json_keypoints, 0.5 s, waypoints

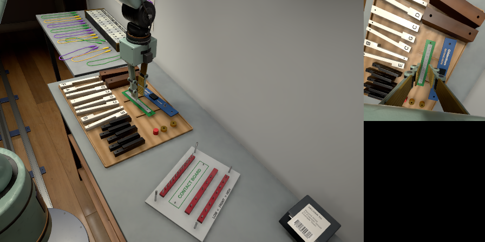R 632 96 78, 0 0 -100, 99 14 0, 26. Base. Camera 142 -604 732, 55 48 -69, 74 -66 13
{"arm": {"points": [632.5, 96.6, 198.3, 609.3, 93.0, 78.4, 655.3, 99.7, 78.3]}, "base": [0.0, 0.0, 0.000]}

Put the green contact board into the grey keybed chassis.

{"arm": {"points": [633.4, 98.0, 183.7, 610.1, 97.7, 63.7, 656.5, 99.1, 63.7]}, "base": [0.0, 0.1, 0.000]}
